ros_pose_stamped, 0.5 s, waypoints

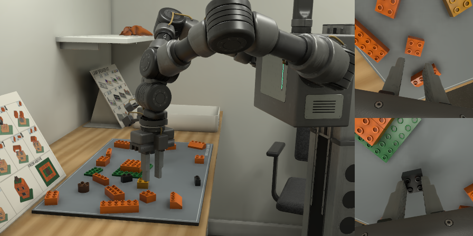R 513 -104 854, 0 0 -100, 53 -85 0, 25. L 550 250 866, 0 0 -100, -85 -53 0, 30. Base. Camera 669 1331 1242, -16 -97 -20, -99 16 2
right_pose: {position: {x: 0.5132, y: -0.1037, z: 0.8541}, orientation: {x: -0.960, y: -0.278, z: 0.002, w: 0.000}}
right_gripper: {position: 0.0245}
left_pose: {position: {x: 0.5500, y: 0.2498, z: 0.8659}, orientation: {x: -0.874, y: 0.486, z: -0.001, w: 0.002}}
left_gripper: {position: 0.0295}
base: {forward: 0.0000, left: 0.0000, turn_left: 0.000}

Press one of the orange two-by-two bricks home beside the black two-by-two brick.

right_pose: {position: {x: 0.5916, y: -0.0222, z: 0.8587}, orientation: {x: -0.848, y: -0.531, z: -0.001, w: -0.001}}
right_gripper: {position: 0.0000}
left_pose: {position: {x: 0.5499, y: 0.2497, z: 0.8660}, orientation: {x: -0.874, y: 0.486, z: -0.001, w: 0.001}}
base: {forward: -0.0001, left: 0.0000, turn_left: 0.000}
